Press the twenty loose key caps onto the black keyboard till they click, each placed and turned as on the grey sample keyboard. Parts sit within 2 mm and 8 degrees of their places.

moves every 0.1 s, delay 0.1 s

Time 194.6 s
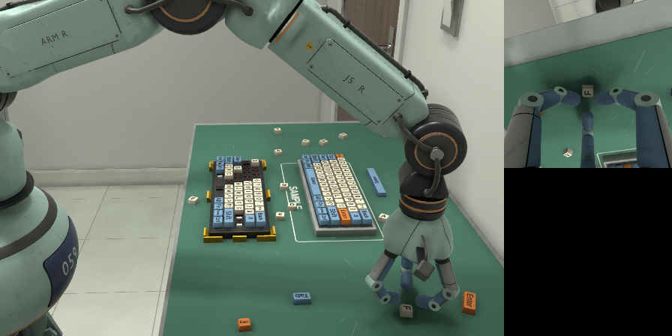C526 R554632404499600500424499565026t500479633i519510633m482510633e481524419

Rt500503500i496498500
Rt500500499i498499499m502499499
Rt500500499i499499499m501499499
Rt500501499i498498499m501499499
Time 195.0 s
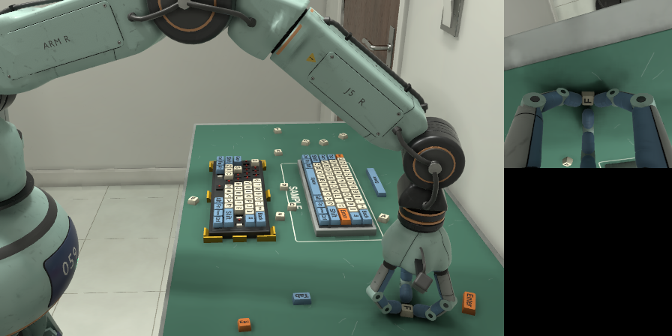C526 R554635404500600500425500566019t500482633i515509633m486508633e482526418

Ri499498499
hold
R500499501
R498493503
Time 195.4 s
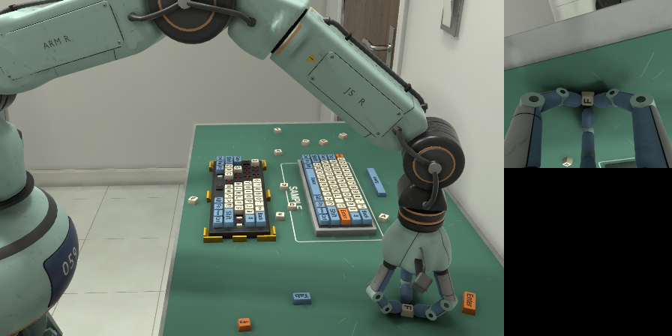C526 R554635404500600500425500566018t500481633i515509633m487508632e482526418

R495487507
R488484517500499500500
R480484530500497500500
R473485542500496500500
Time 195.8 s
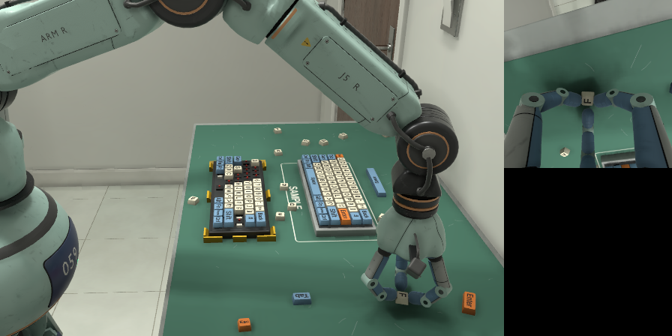C526 R551630408500600500424500565018t500481633i515509633m487508632e480520421

R468488549500496500500
R466491552500496500500
R466493552500495501500
R465494552500495501500
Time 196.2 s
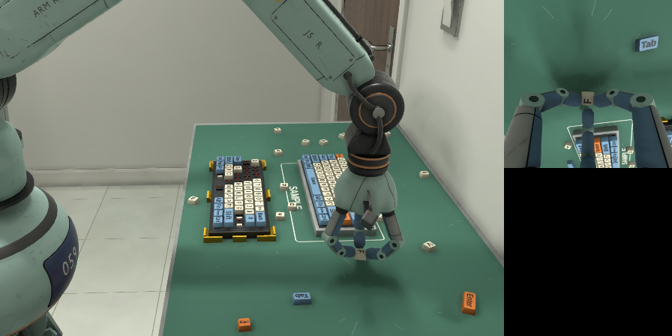C526 R538625428501600500420501561018t500481633i515509633m487508632e472505431

R465496552500495501500
R465497552500495501500
R465498552500495501500
R465499552501496501500
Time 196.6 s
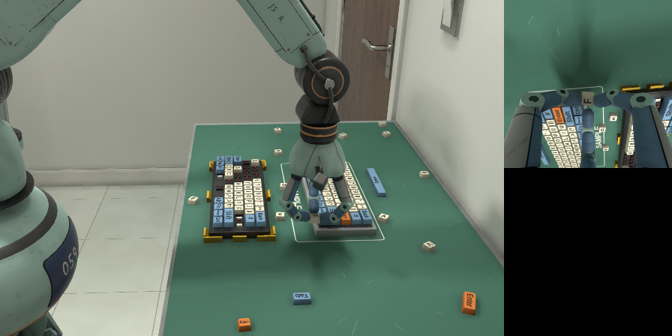C526 R522623452500600499416501554018t500481633i515509633m487508632e464496443

R465499552501496500500
R466500552501495500500
R466501553500495501500
R466503552500496501500
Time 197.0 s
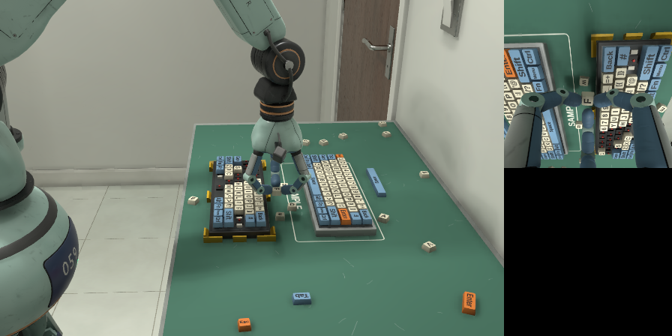C526 R507622475501600500412501548018t500481633i515509633m487508632e457491455

R466505550501496501500
R471507543501496500500
R479508532501497500500
R489506517
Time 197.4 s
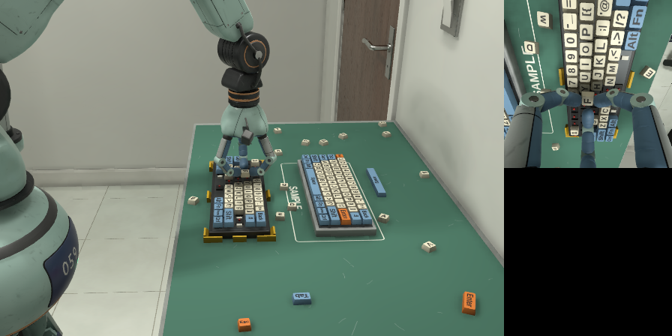C526 R493625497501600500409501542018t500481633i515509633m487508632e451491467

hold
hold
hold
R500503500500499500500
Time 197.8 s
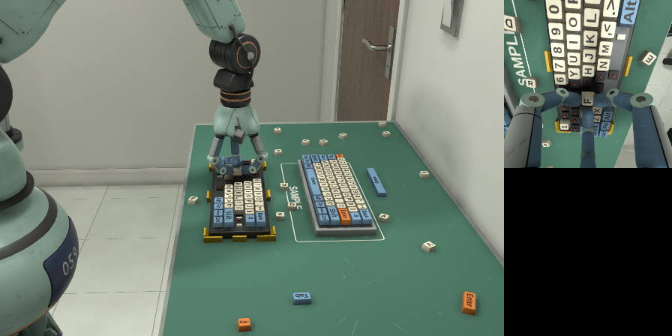C526 R490626501500600500409500541018t500481633i515509633m487508632e451492470

R500506500500498500500
R501505500
R501502500
R500501500
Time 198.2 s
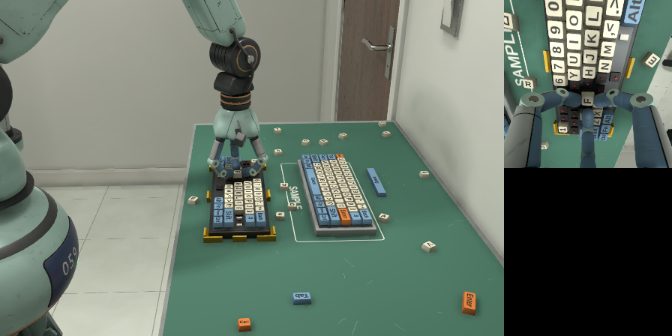C526 R490628501500600500408500540018t500481633i515509633m487508632e452493471

hold
hold
Rt500501500i500499500
Rt500500499i500500501
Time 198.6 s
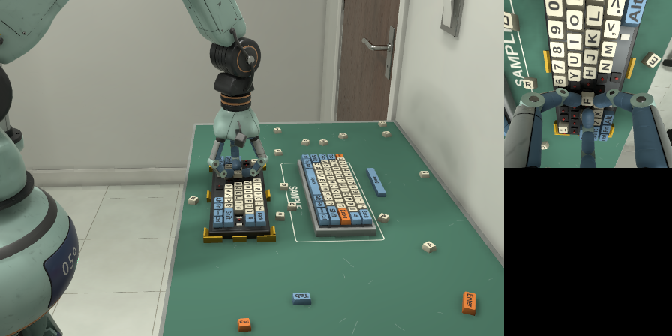C526 R490628501500600500408500540018t500481633i514509632m487508632e452493471

Rt500498500i502501500m498501500
hold
Rt500498500
Rt500499500
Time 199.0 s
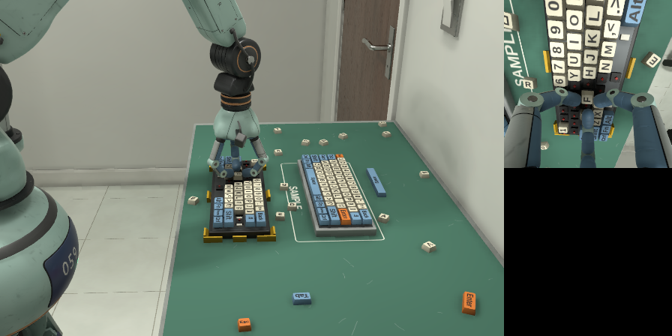C526 R490628501500600500408500540020t500480633i515509632m486508632e452493471

R500499500
R500497500i502501501
R500496500t500501500m498501500
hold
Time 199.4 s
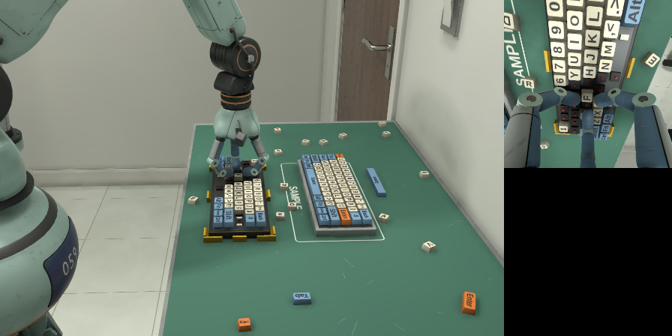C526 R490627501500600500408500540022t500479633i517510632m485509632e451493470

Rm498501501
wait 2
R500500499t500506500i496497500m504498500
R501500498
R501500497i496497500m505497500
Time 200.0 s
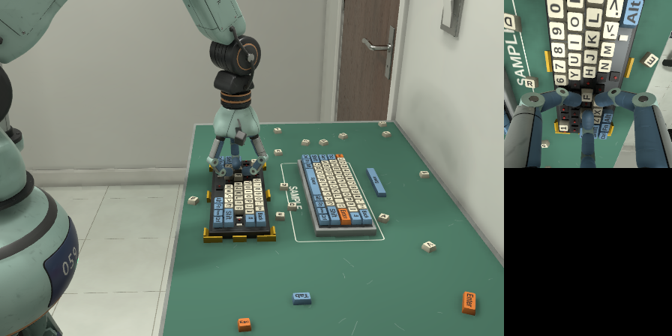C526 R490627501500600500408500540019t500483633i516509633m485509633e451493470

R501500496t500504500i495497500m504497500
R501500496t500504500m504497500
R501500497t500504500i495497500m505497500
R501500498t500505500i495497500m505498500
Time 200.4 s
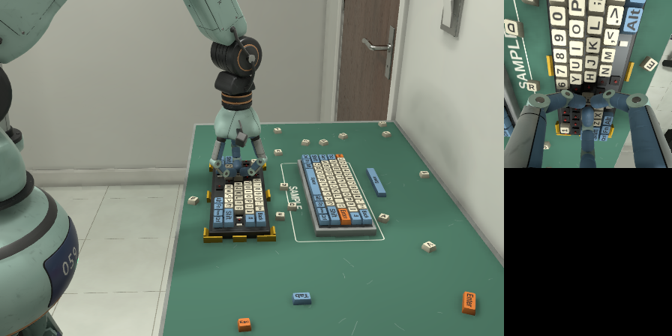C526 R491627499500600500408500540008t500488633i511506633m490505633e452492469

Rt500505500i495497500m505498500
R500502500t500505500i495497500m505498500
R500504500t500502499i497499498m503498498
R500507500t500503498i495497497m505497497
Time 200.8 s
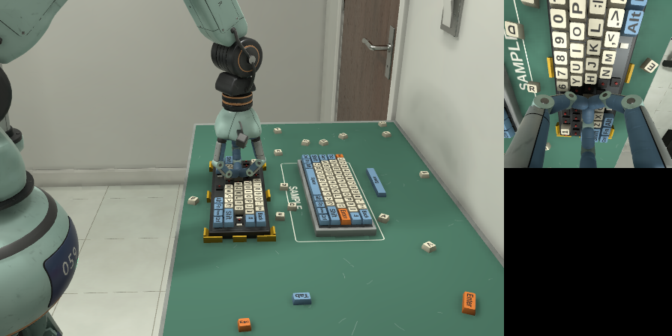C526 R491627499500600500408500540000t500492634i507504634m493504634e452493469

R500512500t500506496i492496494m508495494
R500511500t500508495i489494492m511493492
hold
R500510500499500501500
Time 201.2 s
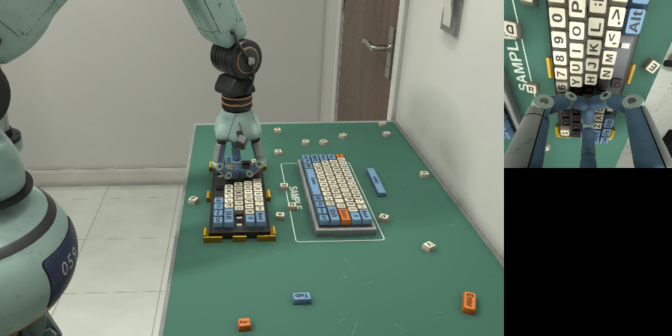C526 R491628499501600501408500540000t500493632i507504632m494504633e452493470

hold
hold
R504499497500501500500m510493493
R509489494500503500500t500501498i495497496m504497496
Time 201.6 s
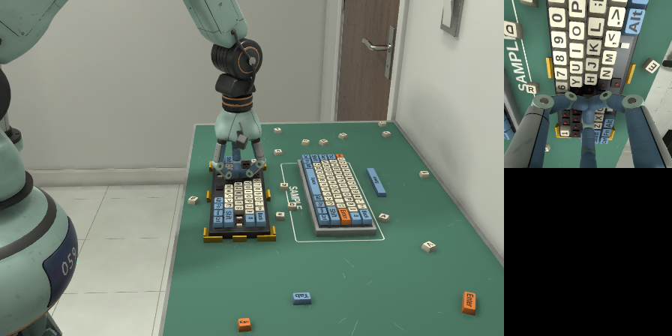C526 R491628499500600500408500540000t500493633i507504633m494504633e452493470

R522486486501508500500t500490499i507504498m492504498
R534488477502513500500t500483500i514509499m484508499
R544493471502516501500t500483501i515509501m484509501
R549496468502518500500
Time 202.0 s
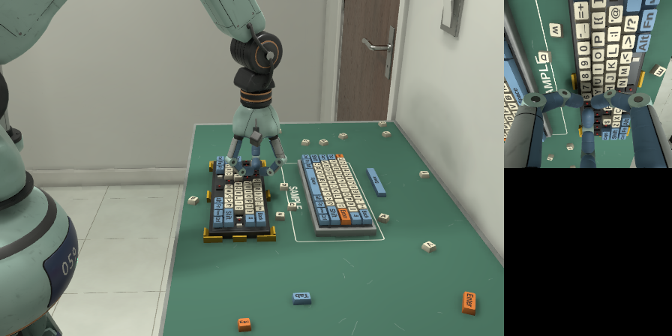C526 R502623491500600502415499553020t500481633i515508632m485509632e454492464

R551498467502519499500t500496500
R551499466502519499500
R551500466502519499500
R552500466502519499500
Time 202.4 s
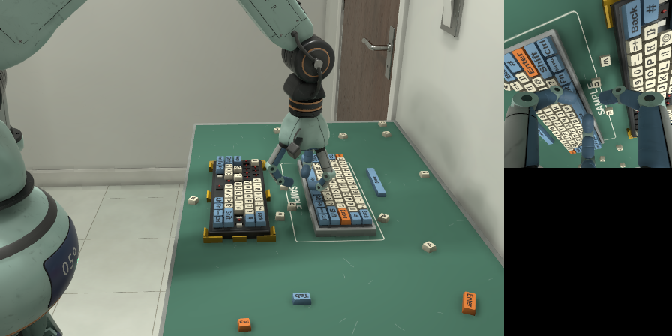C526 R525622476501600505434497575036t500474633i522513633m477513633e463498455

R551501467502519498500
R550502467502519498500
R551503466502520498500
R551504467502519498500
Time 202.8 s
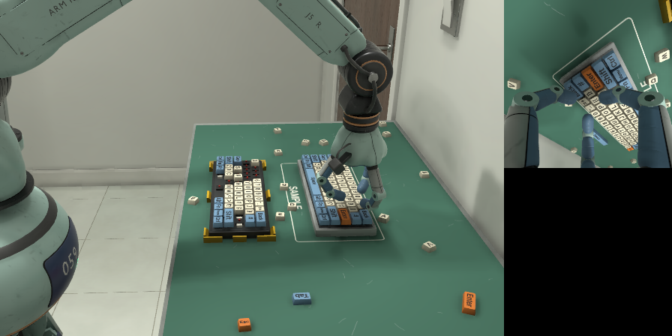C526 R547622461504600508459495591036t500474633i522513633m477513633e473508447

R551505466501519498500
R549506468501519497500
R541508474501516497500
R529509481501511498500
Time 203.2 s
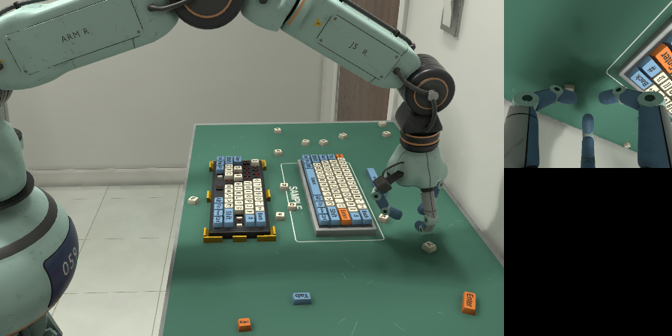C526 R569625447509599508486493599036t500474633i522513633m477513633e483526439

R515506490
R505502498500502499500
hold
R500500501
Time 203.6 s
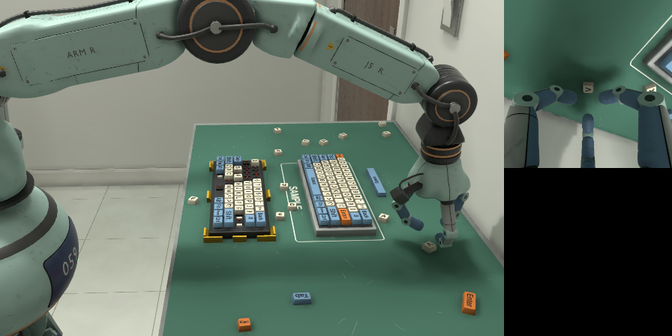C526 R575627443511599508494493600036t500474633i522513633m477513633e486536436

R500502500t500506500i495498500m505497500
R502512501500501500500m509495500
R503521502500503500500t500505500i495498500m505498500
R502520502t500503500i495497500m505497500
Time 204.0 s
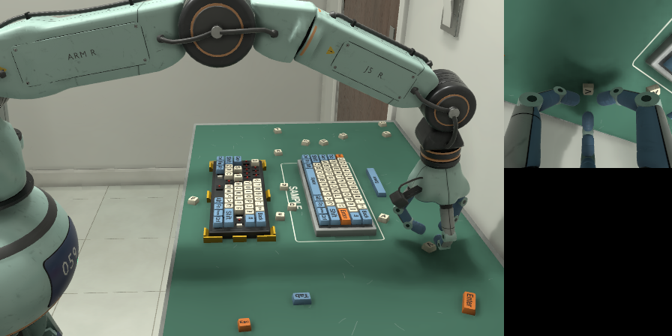C526 R576630443511599508495493600026t500479633i519511633m483510633e486538436

R501511501t500503500i496497500
Rt500503500
R500502500t500500499i498499499m502499499
Rt500500499
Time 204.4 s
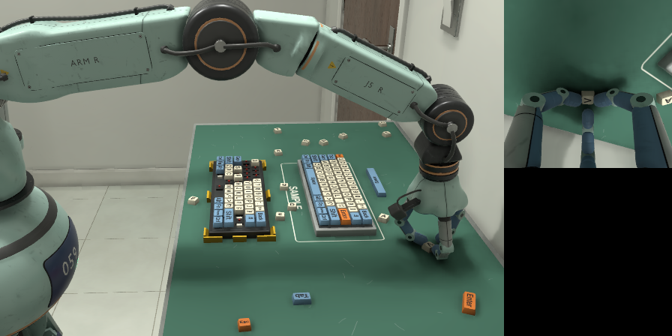C526 R576635443512599508496493600019t500482633i515509633m486508633e487542437

Rt500501499i498498499m502499499
hold
hold
R498493501500499500500
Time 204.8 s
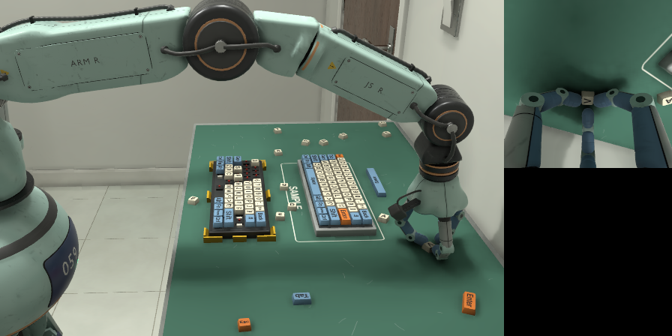C526 R576635443512599508496493600017t500481633i514509633m487507632e487543437

R494486504500498500500
R485483509500495499500
R474485515500491500500
R463486522500487500500
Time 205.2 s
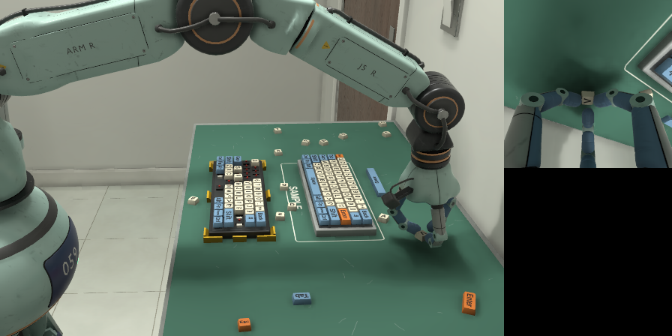C526 R571629446512599508491493599017t500481633i514509633m488507632e485534438

R455487527500484500500
R451490529500483501500
R449493530500482501500
R449495530500482501500
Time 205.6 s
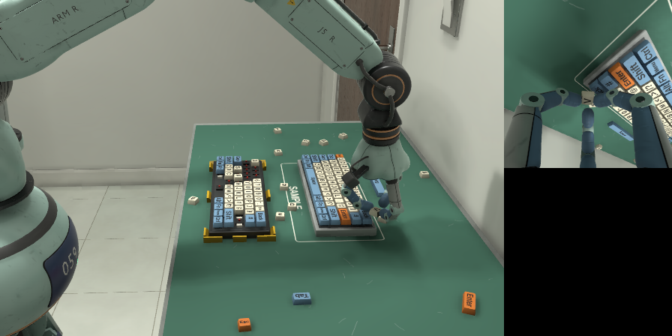C526 R551624459510599511467493594017t500481633i514509633m488507632e477513443

R450496529500482501500
R450497530500482501500
R449498530500482501500
R450499530500482501500
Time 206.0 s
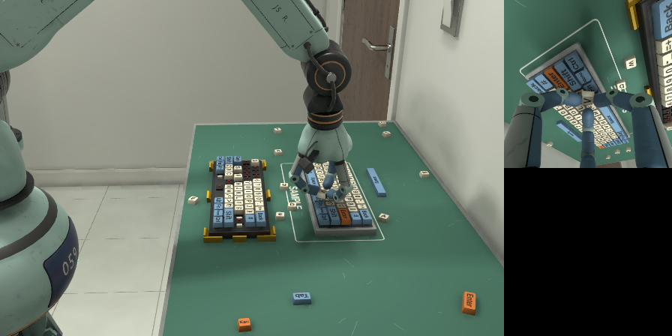C526 R529622472507599513442493581017t500481633i514509633m488507632e467500449

R450500530500482501500
R450500530500482500500
R450501530500482500500
R449503530500482501500
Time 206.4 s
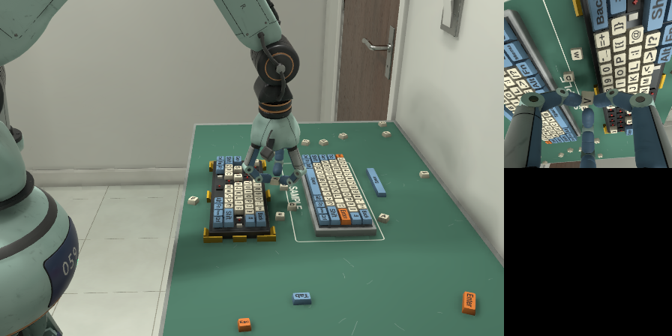C526 R507622485503599514422494563017t500481633i514509633m488507632e458492455

R451505529500483501500
R460507524500486501500
R470508518501490501500
R484506510501494501500
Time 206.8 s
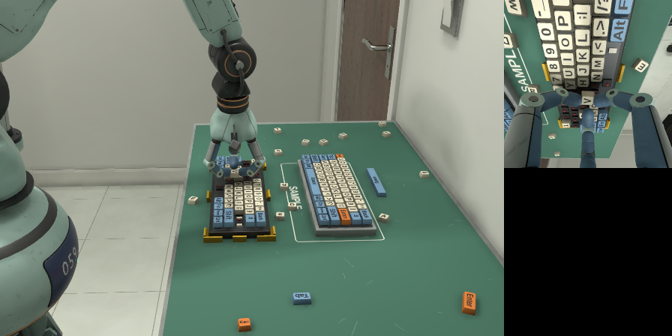C526 R487625497499599513410494543017t500481633i514509633m488507632e450488463

hold
R500500500
hold
hold
R502501501
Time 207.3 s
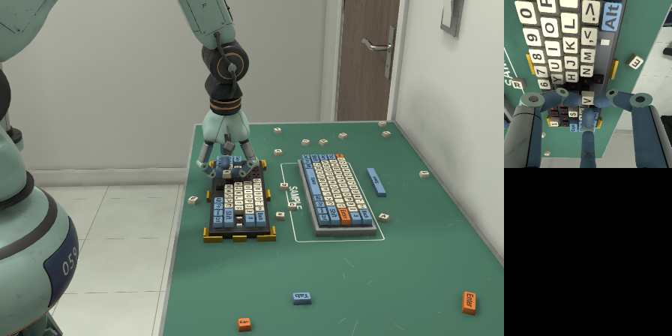C526 R485626499498599514408493540017t500481633i514509633m488507632e450489465

R504502502
R503503501
R501504500
R500503500
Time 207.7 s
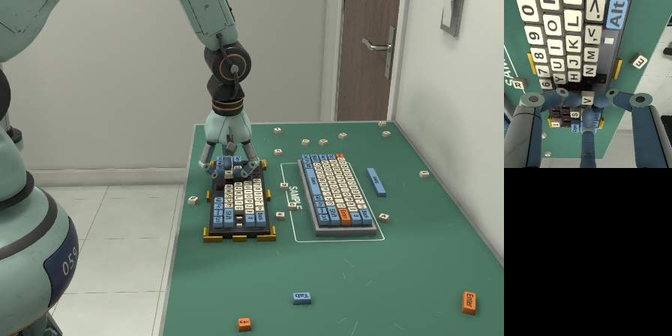C526 R486627499498599514408493540017t500481633i514509633m488507632e451490465

R500502500
hold
hold
hold
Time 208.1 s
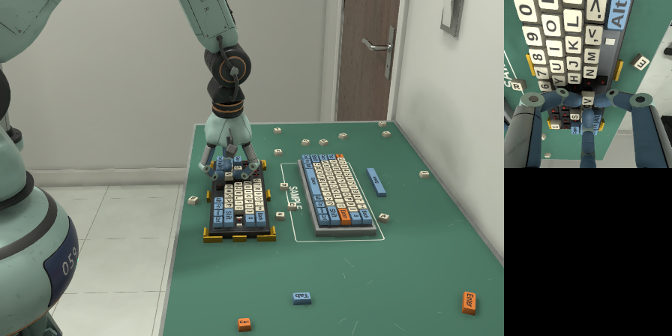C526 R486627499498599514408493540017t500481632i514509633m488507632e451490465

Rt500501500i500499500
Rt500499500i501501500m499501500
Rt500497500i502501500m498501500
hold
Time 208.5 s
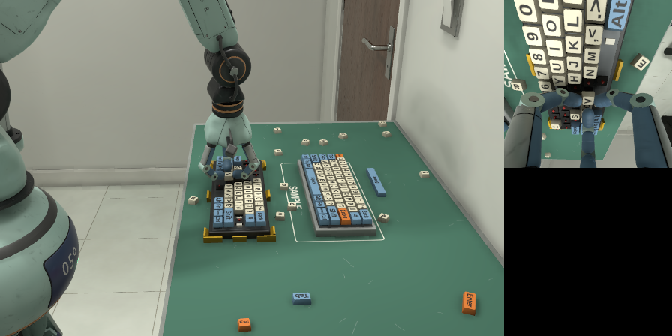C526 R486627499498599514408493540018t500481632i515509633m487508632e451490465

Rm498501500
R500500500
R500498500
R500496500
Rt500501500i501501499m498501500
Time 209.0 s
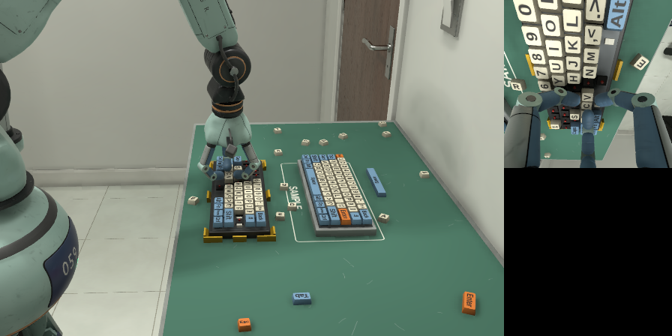C526 R486627499498599514408493540022t500479632i516510633m485509632e451490465

Ri501500499
Rm498501501
hold
Rt500505500i496497500m504498500
R500500499498500500500m504498500
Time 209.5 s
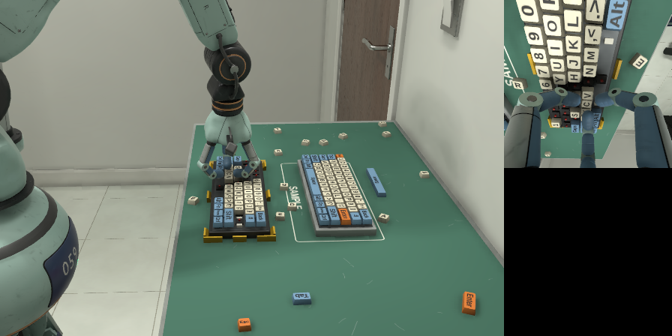C526 R486627499498599514408493540023t500480632i517510632m483510633e451489465

R500500498496500499500m504497500
R501500497494500499500t500504500i496498500m504497500
R501501497494500499500i496498500m504497500
R501501496494500500500t500504500i496498500m504498500
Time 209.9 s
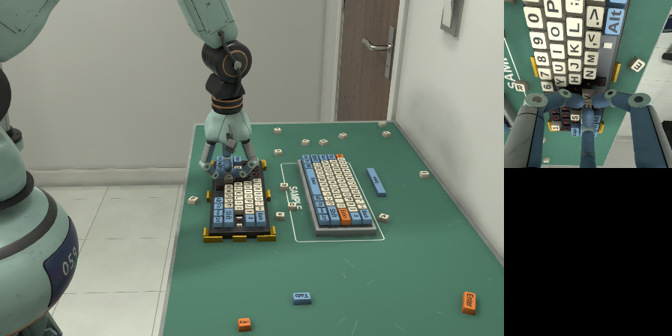C526 R486627498499600508408496540012t500486632i512507633m488506633e450490466

R501500496495500500500t500504500i496497500m505498500
R501500498496500499500t500504500i496497500m505498500
R500501499497500499500t500504501i496497500m505498500
R500502500t500504501i495498500m504498500
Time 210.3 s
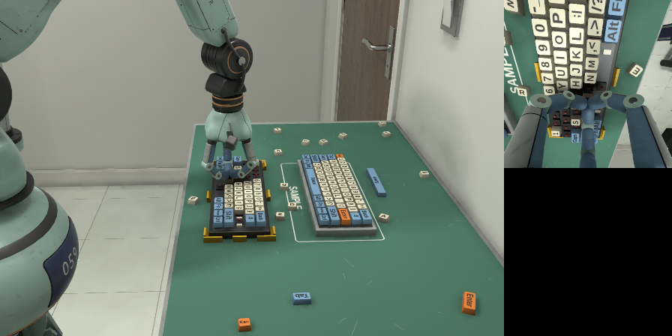C526 R486627496500600501408500540001t500491632i508504633m493504633e450490468

R500504500t500505500
R500508500t500502498i496498497m504497497
R500512499t500505496i492496494m508495494
R500511500t500507495i489494492m511493492
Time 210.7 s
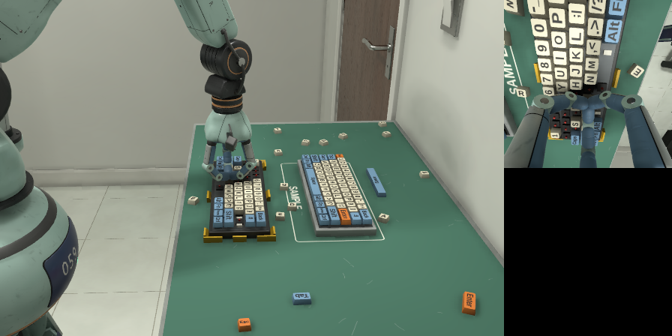C526 R486628496501600500408500540000t500492633i507504633m494504633e450491469

Ri488494493
R500510499
Rt500508496
R500508499i489494493m511493493
R501499496500503501500t500502498i495498496m505497496
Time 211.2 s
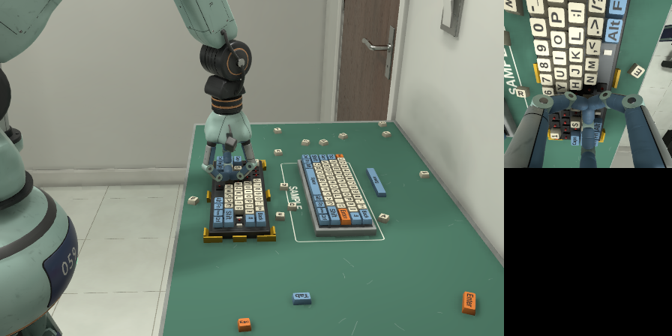C526 R486628496501600501408500540000t500492632i507503632m494504632e450491469

R501489489500508501500t500490501i506504499m493504499
R503486476500520500500t500483501i514509500m484508500
R503489463501531500500t500483502i515509501m484509501
R504494454502540500500t500490500
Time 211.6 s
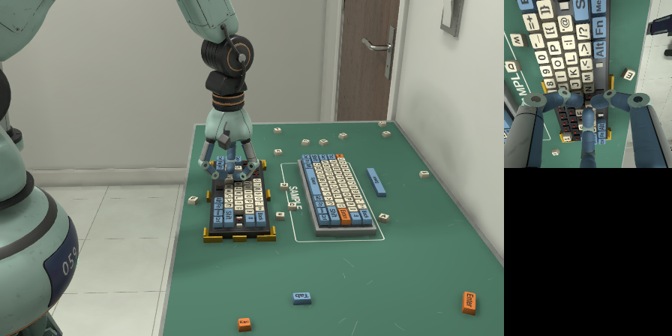C526 R487624489500600501419500559020t500480633i515508632m485509632e449488464

R505496447502546499500
R505497445501547499500t500499499
R505498445501548499500
R505499445500548498500
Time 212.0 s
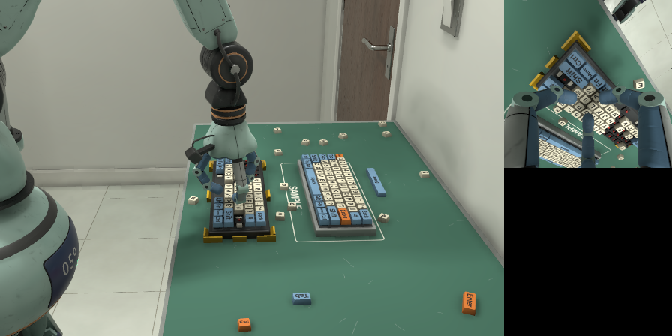C526 R489622466503600503475497597036t500474633i523513633m478513633e449483451

R505500445500548498500
R505501445500548498500
R505501445499548498500
R506501446499547498500
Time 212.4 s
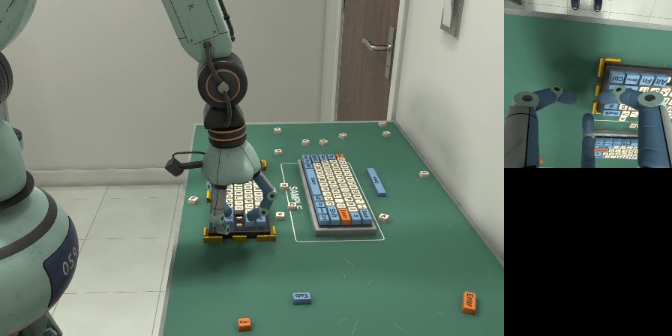C526 R491622441508600501547496588036t500474633i523513633m478513633e449481439

R506502446499547498500
R506502446498547499500
R506503445498548499500
R506505445497548499500
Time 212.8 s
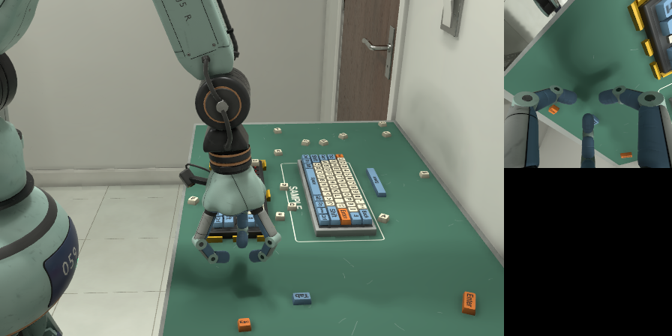C526 R493623418508600494594495535036t500474633i523513633m478513633e450482429

R506506446497547499500
R505507456497539499500
R504508466497530500500
R502506482498516500500
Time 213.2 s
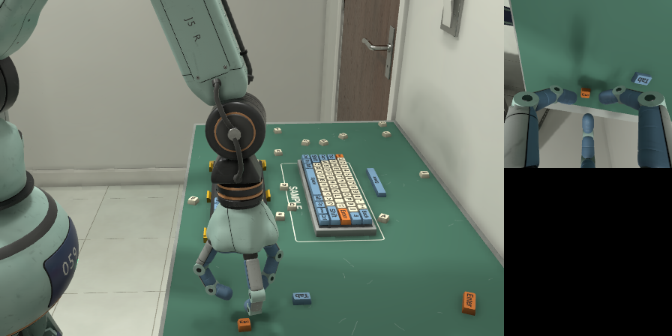C526 R495626395502599487594494467036t500474633i523513633m478513633e455488417

hold
hold
hold
R499511499t500506500i495498500m505497500
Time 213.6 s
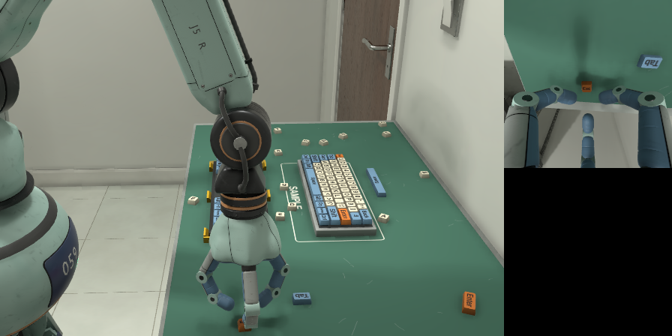C526 R495627393502599486593493463036t500474633i523513633m478513633e455488416

R498522498
R499520498t500505500i495498500
R500511499t500503500i495497500m505497500
R500505499t500503500i496497500
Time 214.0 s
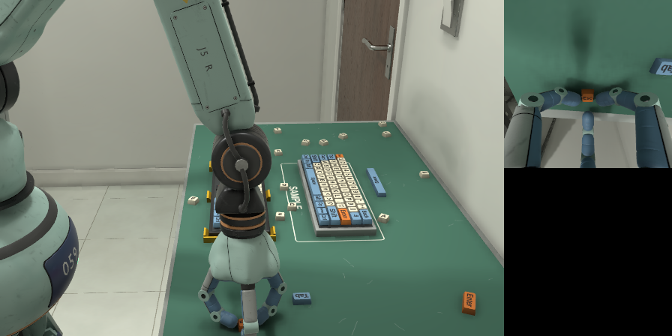C526 R495634392502599486593493463025t500480633i518511633m482510633e459493415

Rt500503500i497498500
Rt500500499i498499499m502499499
hold
Rt500501499i498498499m502499499
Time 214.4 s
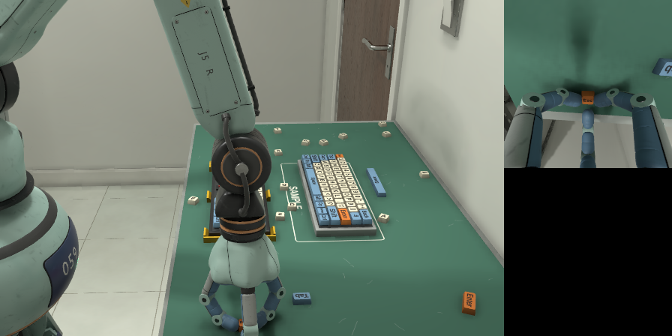C526 R495635392502599486593493463019t500481633i515509633m486508633e460493414

hold
R499499501
R500493504500501500500
R500487509500503500500
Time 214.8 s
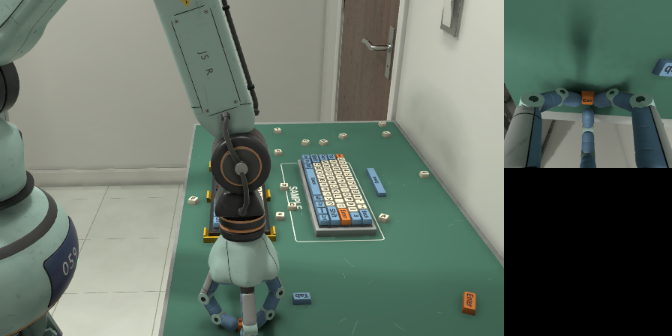C526 R495634393502599486593493463018t500481633i514509633m487508632e460493415

R500484521500508500500
R501484536500513500500
R502487549500517500500
R501489558500520500500
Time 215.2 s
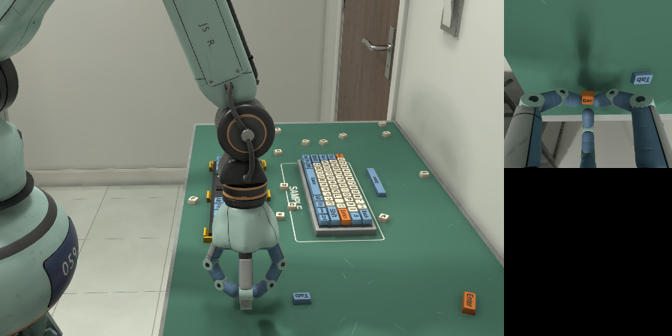C526 R495627404500599486586493449018t500481633i514509633m487508632e457489421

R500491562501522500500
R500493563501523500500
R501495563501523501500
R501496563501522501500
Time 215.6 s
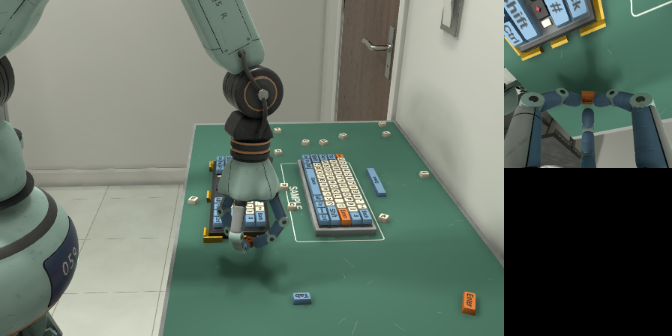C526 R495623431496599486565492424018t500481633i514509633m487508632e455486436

R501497563501523500500
R501498564501523500500
R501499564501523500500
R501499563501523500500
